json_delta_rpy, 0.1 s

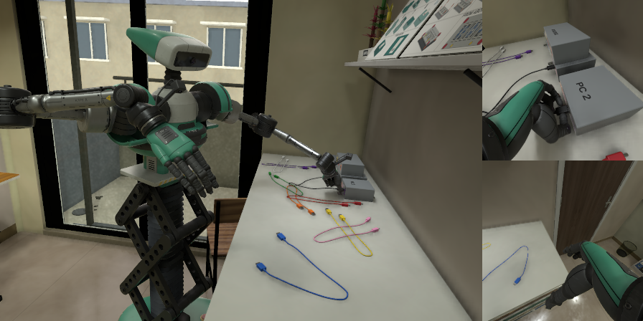R 416 -336 321, 15 44 -88, 94 -34 -1, 96, tips 15 -12 123, 21 106 124, 4 106 125, -13 107 122, -28 104 102. L 514 585 24, 44 22 -87, 44 -90 0, 9, tips 16 -30 105, 18 -63 108, 6 -45 63, -10 -43 56, -22 -42 51. Base. Camera 851 -860 568, -50 81 -29, 84 54 5

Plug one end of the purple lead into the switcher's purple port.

{"left": {"position": {"x": -7.0, "y": -3.0, "z": 12.1}, "grip": 0.11, "middle": {"middle_x": 0.0, "middle_y": 1.0, "middle_z": 3.0}, "ring": {"ring_x": 0.0, "ring_y": 0.0, "ring_z": 3.0}, "little": {"little_x": 0.0, "little_y": -1.0, "little_z": 2.0}}}
